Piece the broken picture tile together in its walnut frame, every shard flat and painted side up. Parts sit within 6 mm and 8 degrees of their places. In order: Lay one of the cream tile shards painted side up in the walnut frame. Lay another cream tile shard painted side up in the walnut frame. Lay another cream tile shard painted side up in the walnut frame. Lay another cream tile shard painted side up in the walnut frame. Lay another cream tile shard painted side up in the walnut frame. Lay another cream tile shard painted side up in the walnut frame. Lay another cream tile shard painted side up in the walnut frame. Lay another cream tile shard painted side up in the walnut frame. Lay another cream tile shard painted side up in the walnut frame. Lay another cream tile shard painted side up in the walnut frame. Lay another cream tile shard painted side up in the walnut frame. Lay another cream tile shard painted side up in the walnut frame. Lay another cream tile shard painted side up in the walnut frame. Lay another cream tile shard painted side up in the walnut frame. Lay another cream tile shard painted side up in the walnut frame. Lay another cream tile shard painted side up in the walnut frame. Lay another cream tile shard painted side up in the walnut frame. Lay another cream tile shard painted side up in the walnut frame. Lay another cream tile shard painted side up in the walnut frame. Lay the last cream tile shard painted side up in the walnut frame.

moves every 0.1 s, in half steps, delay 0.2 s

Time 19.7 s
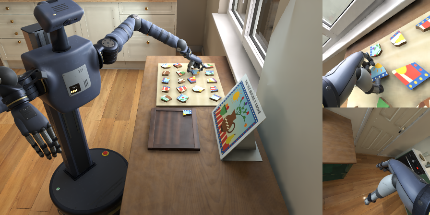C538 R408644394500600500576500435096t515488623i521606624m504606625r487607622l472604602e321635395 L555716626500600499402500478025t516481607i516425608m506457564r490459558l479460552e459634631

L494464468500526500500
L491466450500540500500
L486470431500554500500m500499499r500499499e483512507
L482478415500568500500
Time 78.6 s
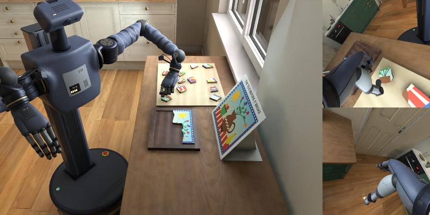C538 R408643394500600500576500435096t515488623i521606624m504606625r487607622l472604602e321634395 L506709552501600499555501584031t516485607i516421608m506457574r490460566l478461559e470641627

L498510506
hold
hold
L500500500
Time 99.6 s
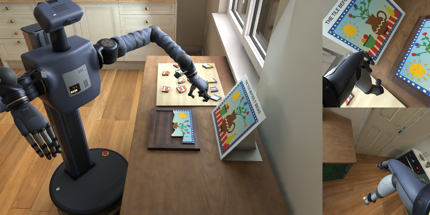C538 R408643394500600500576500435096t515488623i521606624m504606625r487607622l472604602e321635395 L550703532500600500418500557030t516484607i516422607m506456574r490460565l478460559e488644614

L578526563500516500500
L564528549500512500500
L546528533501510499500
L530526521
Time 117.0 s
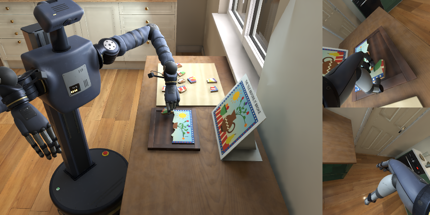C538 R408644394500600500576500435096t515488623i521606624m504606625r487607622l472604602e321635395 L508712519500600500495500600025t516480607i516426607m507455563r490458556l478459551e485643616

L500502500
L500508500501498499500
L500510500
L500510500
L500508500
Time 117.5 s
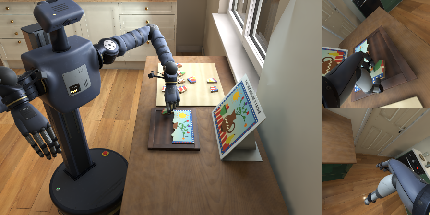C538 R408644394500600500576500435096t515488623i521606624m504606625r487607622l472604602e321635395 L508713519500600500495500600025t516480607i516426607m507455563r490458556l478459551e485643616

L501508499
L501508499
L501508501
L503508503
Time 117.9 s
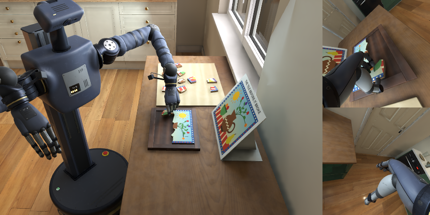C538 R408644394500600500576500435096t515488623i521606624m504606625r487607622l472604602e321635395 L508715519500600500495500600025t516480607i516426607m507455563r490458556l478459551e486644615

L504508504
hold
hold
hold
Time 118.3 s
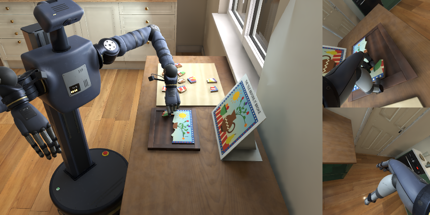C538 R408644394500600500576500435096t515488623i521606624m504606625r487607622l472604602e321635395 L509717520500600500495500600025t516481607i516426607m507455563r490458556l478459551e486644615

Lt500496499i500503500r500499500
Lt500499500i500501500r500500499
Lt500502500i500499500r500501500
Lt499502500i500498500r500501500
Lt500502500
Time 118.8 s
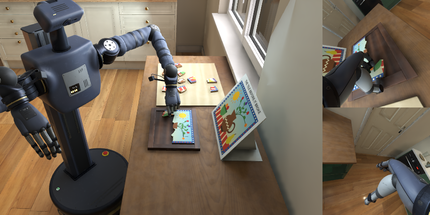C538 R408644394500600500576500435096t515488623i521606624m504606625r487607622l472604602e321635395 L509717520500600500495500600025t516480607i516426608m507455563r490458556l478459551e486644615

Lm500501505r500500503l500501502
Lm500500506r500501504l500502505
Lm500500506r500501507l500501504
Lm500500506
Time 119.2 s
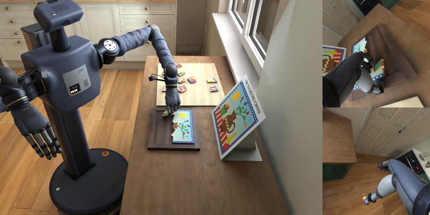C538 R408644394500600500576500435096t515488623i521606624m504606625r487607622l472604602e321635395 L509717520500600500495500600027t516482607i516425608m507456565r490459558l478460552e486644615

Lm500501505r500500504l501500502
Lr500500502
L500492500m500500502r500500502
L500476500l500500502
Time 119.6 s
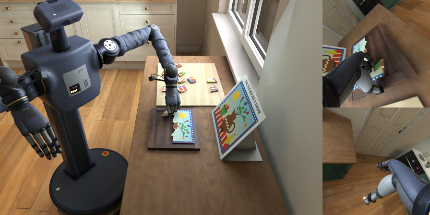C538 R408644394500600500576500435096t515488623i521606624m504606625r487607622l472604602e321635395 L509717520500600500495500600027t516483607i516425608m507456573r490460564l478461557e486644615

L502464504500496500500
L505462512500486500500l500500502
L513462525500474500500t499505504i499494504
L521464537500460500500
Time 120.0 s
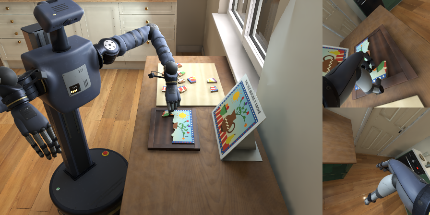C538 R408644394500600500576500435096t515488623i521606624m504606625r487607622l472604602e321635395 L509712520500600500492500600027t516482607i516424608m506456574r490460566l478461559e485643616

L527470551500444500500e452472533
L531478565500430500500e444472536
L533486575500420500500
L536494580500412500500
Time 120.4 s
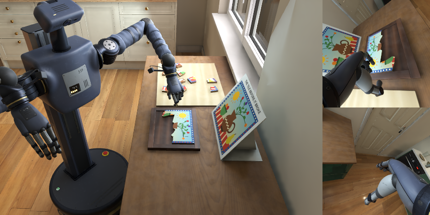C538 R408644394500600500576500435096t515488623i521606624m504606625r487607622l472604602e321635395 L514705530500600500459500591035t515487611i515419612m507456574r490460566l478461560e477637622

L533500583500410500500
L532500584501408499500
L531500586501408499500
L529500585500408500500e491510508
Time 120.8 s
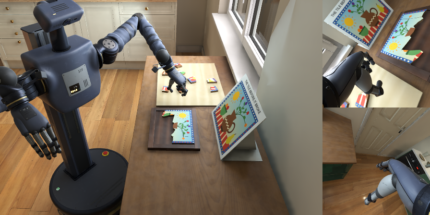C538 R408644394500600500576500435096t515488623i521606624m504606625r487607622l472604602e321635395 L521703547500600500412500548035t515488611i515419612m507456574r490460566l478461560e466631628

L525500586500408500500
L522500586501408501500
L521502588501408501500
L517502587501408501500
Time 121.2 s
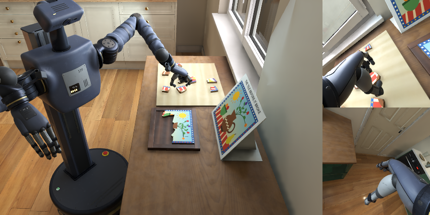C538 R408643394500600500576500435096t515488623i521606624m504606625r487607622l472604602e321635395 L527703566500600499402500481035t515488611i515419612m507456574r490460566l478461560e463632629

L515500588501408501500
L512500589501410501500
L510500589501410501500e517516493
L507502589501408501500
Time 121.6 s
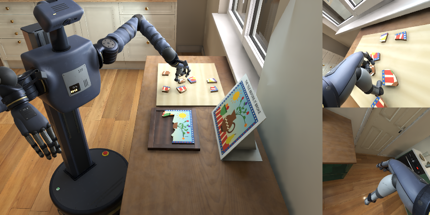C538 R408644394500600500576500435096t515488623i521606624m504606625r487607622l472604602e321635395 L531703585501600499436500424035t515488611i515419612m507456574r490460566l478461560e466633628

L504504589500408503500
L501506589500408503500
L498512587501412501500
L497518582501418501500
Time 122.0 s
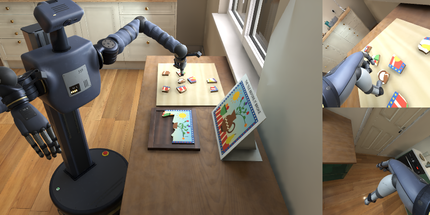C538 R408644394500600500576500435096t515488623i521606624m504606625r487607622l472604602e321635395 L532704605501600499498499400035t515488611i515419612m507456574r490460566l478461560e469636627

L496520574501428501500
L497522561500440500500
L496524547500454500500
L498524533500468500500
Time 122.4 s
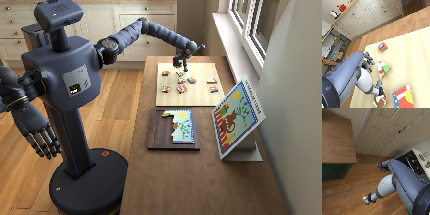C538 R408644394500600500576500435096t515488623i521606624m504606625r487607622l472604602e321635395 L531707622500600500554500416035t515488611i515419612m507456574r490460566l478461560e472637625

L497520519500480500500
L499510507
hold
hold
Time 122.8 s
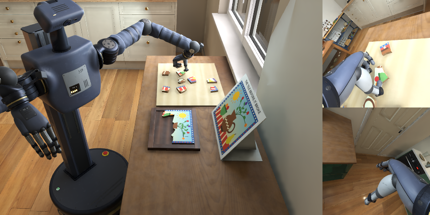C538 R408644394500600500576500435096t515488623i521606624m504606625r487607622l472604602e321635395 L531712628500600500571500430035t515488611i515419612m507456574r490460566l478461560e475638624

L501510499
L501520499
L501522499
L501516499
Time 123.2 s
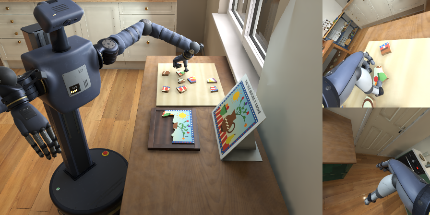C538 R408644394500600500576500435096t515488623i521606624m504606625r487607622l472604602e321635395 L531714628500600500571500429035t515488611i515419612m507456574r490460566l478461560e475639623

L500510500
L500508500
L500504500
hold
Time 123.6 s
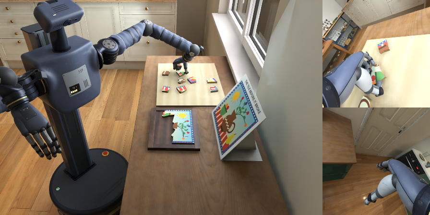C538 R408644394500600500576500435096t515488623i521606624m504606625r487607622l472604602e321635395 L531717628500600500571500429035t515488611i515419612m507456574r490460566l478461560e477639623

Lt501496496i501504496
Lt501495496i501505496
hold
Lt499500500i499501500
Lt499498500i500505500m500500499r500500499l501500499
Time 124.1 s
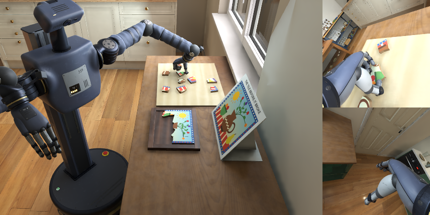C538 R408644394500600500576500435096t515488623i521606624m504606625r487607622l472604602e321635395 L531717628500600500571500429032t516485608i516420609m507456574r490460566l478461560e477639623

Lt499495500i501507499m500500497r500500497l501500497
Lt500493499i501508498
Lm500500497r500500497l501500497
Lm500500497r500500497l501500498
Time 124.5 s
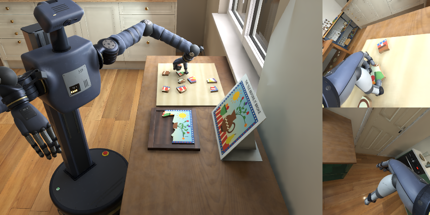C538 R408644394500600500576500435096t515488623i521606624m504606625r487607622l472604602e321635395 L531717628500600500571500429032t516485608i516421609m507456573r490460565l479461558e477639623

Lm500500497l501500498
Lm500500497r500500497l500500498
hold
L500494500m500500497r500499497l500500498
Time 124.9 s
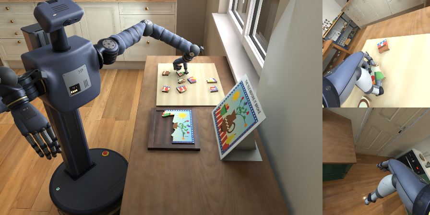C538 R408644394500600500576500435096t515488623i521606624m504606625r487607622l472604602e321635395 L531717628500600500571500429032t516485609i516421609m507456569r490460561l479461555e477639623

L500488500
L500480500
L500472497500502500500m500500497r500499498l500499499
L499466489500510500500
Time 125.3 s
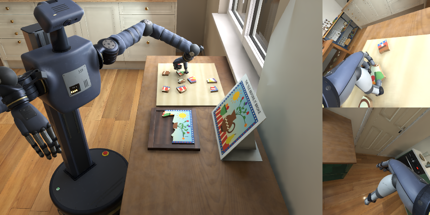C538 R408644394500600500576500435096t515488623i521606624m504606625r487607622l472604602e321635395 L531716628500600500571500429032t516485609i516421609m507456566r490460558l479461553e476639623

L501464477500520500500
L503464460501532501500m500499499r499499499l500499499e488500508
L505468443501546501500e488504508
L507476423500562500500
